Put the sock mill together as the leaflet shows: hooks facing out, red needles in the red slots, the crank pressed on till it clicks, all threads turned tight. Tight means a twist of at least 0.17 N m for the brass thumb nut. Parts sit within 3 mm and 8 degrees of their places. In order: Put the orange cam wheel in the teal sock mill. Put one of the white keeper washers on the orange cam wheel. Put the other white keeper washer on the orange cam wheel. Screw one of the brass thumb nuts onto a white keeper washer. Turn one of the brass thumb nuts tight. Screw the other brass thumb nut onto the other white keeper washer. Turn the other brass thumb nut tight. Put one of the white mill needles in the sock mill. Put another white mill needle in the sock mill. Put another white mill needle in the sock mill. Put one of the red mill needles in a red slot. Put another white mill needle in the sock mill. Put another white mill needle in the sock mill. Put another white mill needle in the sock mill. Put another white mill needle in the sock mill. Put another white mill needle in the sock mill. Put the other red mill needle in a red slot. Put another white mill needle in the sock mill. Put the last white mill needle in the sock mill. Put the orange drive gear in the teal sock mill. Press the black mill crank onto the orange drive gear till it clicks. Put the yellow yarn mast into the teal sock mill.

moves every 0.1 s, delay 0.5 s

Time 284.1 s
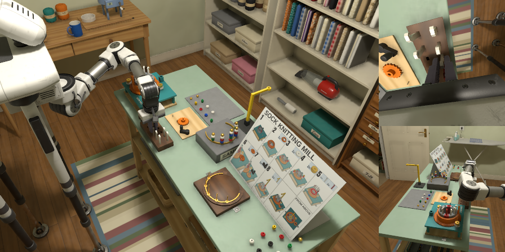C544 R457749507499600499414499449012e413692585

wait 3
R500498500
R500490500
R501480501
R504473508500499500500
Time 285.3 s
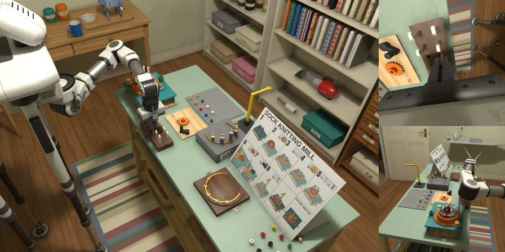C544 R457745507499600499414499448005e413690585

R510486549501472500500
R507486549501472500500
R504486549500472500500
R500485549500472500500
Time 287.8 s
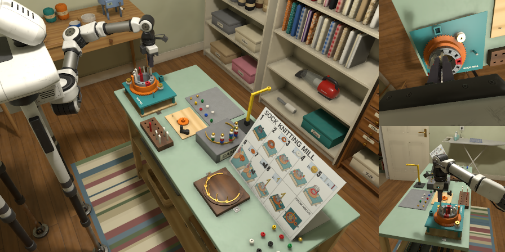C544 R449719596500600499550499414005e361678594

R500515500
R500517500
R500514500
R500509500
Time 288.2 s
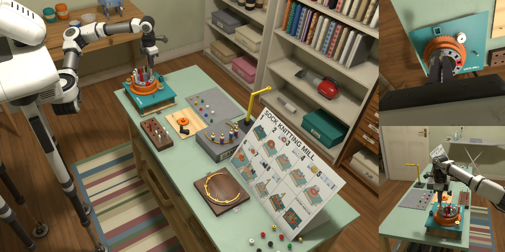C544 R450721596500600499550499414005e361679595

R500504500
hold
hold
R500501500500500500510
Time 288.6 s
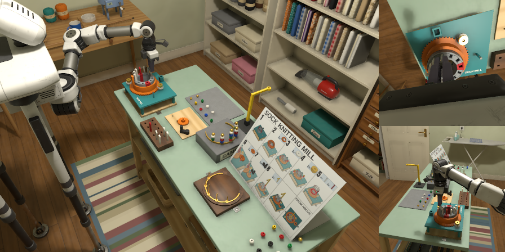C544 R450727596500600499550499414005e361681595

R500501500500500500507
hold
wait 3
R500494500
R500483500
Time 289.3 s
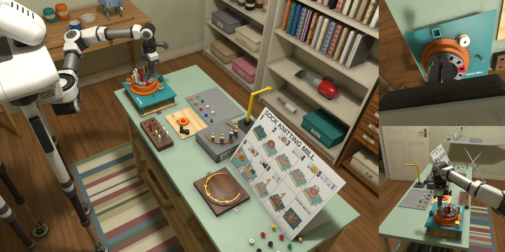C544 R450729596500600499550499414005e361682596

R501476495
R503477486500502500500
R507486471499507500500
R510497457500514500500
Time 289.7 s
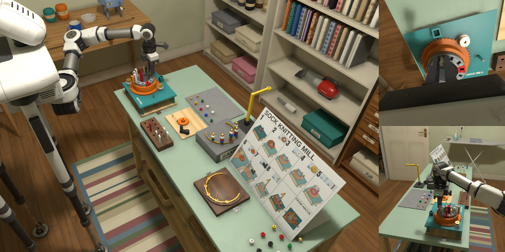C544 R450730596500600499550499414012e361683596

R511505449500522500500
R511509447500527500500
R512509447499530500500
R512509448499531500500e529510501
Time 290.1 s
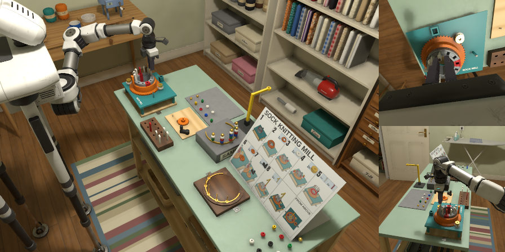C544 R450721593500600499549499413012e362678595

R512509448500530500500e532509499
R511510448500530500500
R511509448499531500500
R511509448499530500500
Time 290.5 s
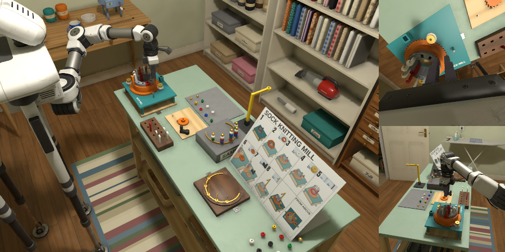C544 R455722573500600499522499402012e369678595

R512509448500530500500
R511509448500530500500
R511509448499529500500
R512510447499527500500
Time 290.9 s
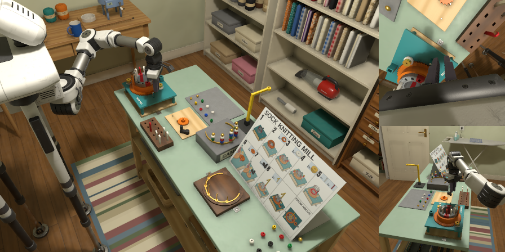C544 R460726550499600500476500403012e383681594

R511514452499521499500
R508519461500513499500
R505521475500506500500
R503518489
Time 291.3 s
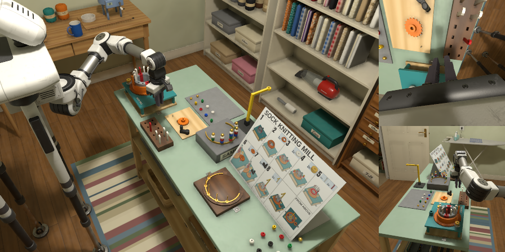C544 R465730528499600500435499424012e401683589

R501512498
hold
hold
hold
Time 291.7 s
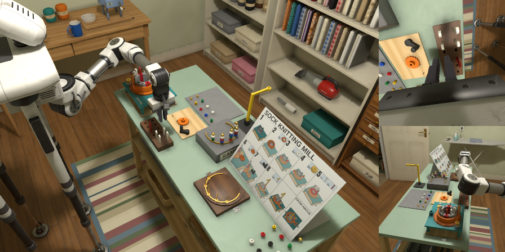C544 R469736508499600500415499448012e417686581

R500505500
R500510500
R500514500
R500516500
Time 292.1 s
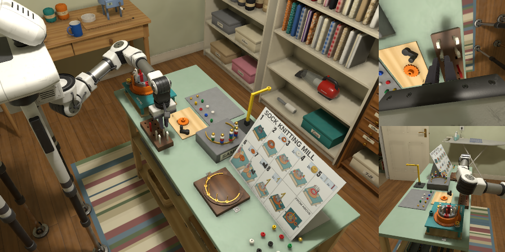C544 R470741505499600499414499449012e420688580

R500514500
R500509500
R500504500
hold
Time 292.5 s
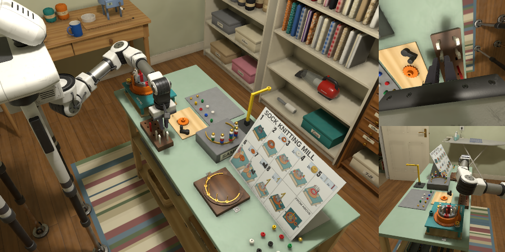C544 R470743505499600499414499449012e420689580

hold
hold
R500500500500500500488
hold
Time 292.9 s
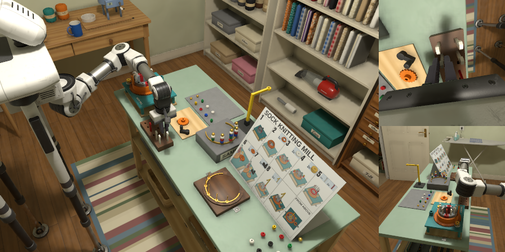C544 R470749505499600499414499449012e420692580

hold
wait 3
R500494500
R500484500
R499475505
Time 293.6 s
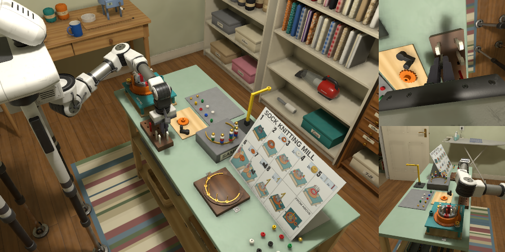C544 R470749505499600499414499449005e420692580

R497471513500498500500e489491506
R494472526500494500500
R492476540500489500500
R490480550500484500500
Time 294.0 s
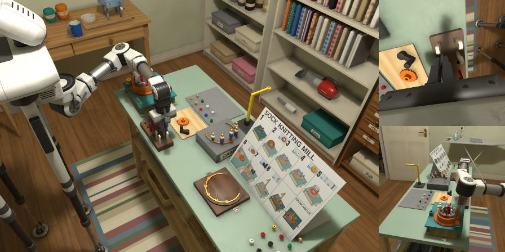C544 R470747505499600499414499449005e420691580

R489483552500481500500
R489485552500479501500
R489485552500478501500
R489484552501478500500
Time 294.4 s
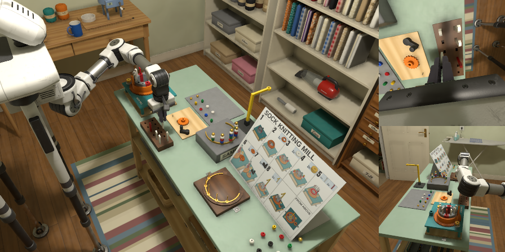C544 R468736513500600499417499444005e415687583

R489484551501479500500
R489484551500479501500
R489485552500479501500
R489485552501479500500
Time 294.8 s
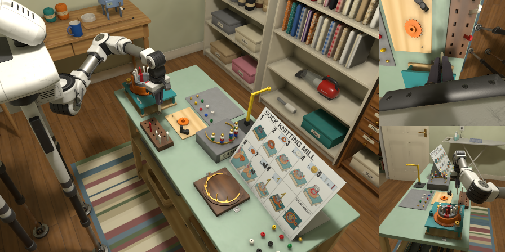C544 R463728535499600498437498422005e397684591

R488484551501479500500
R489485550501481500500
R490487547500485500500
R491495540500491500500
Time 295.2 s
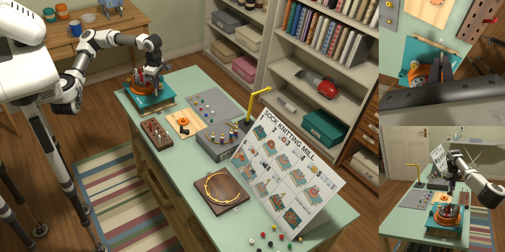C544 R458721557499600498465498406005e381682595

R494506529501495500500e492509503
R497514516e495510503
R499515506e497507502
R500510501e498504501
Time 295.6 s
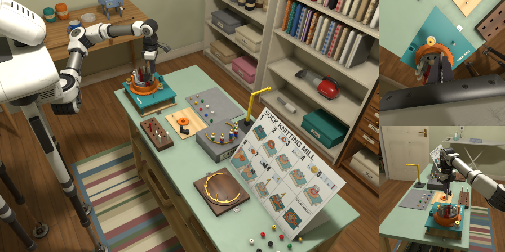C544 R453715579500600499494499400005e369679595

R500504500e500503501
hold
hold
hold
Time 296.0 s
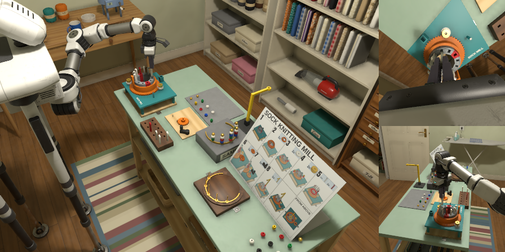C544 R451718590500600499501499400005e365681596

R500501499
R501503499
R500504500
R500505500
R500508500
R500512500
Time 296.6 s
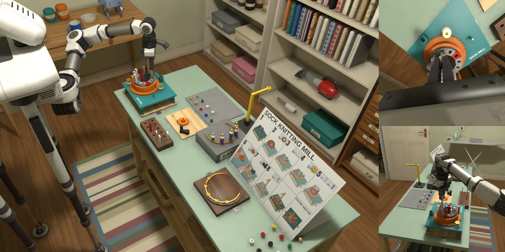C544 R451720590500600499500499400005e364683596

R500516500
R500517500
R500513500
R500509500
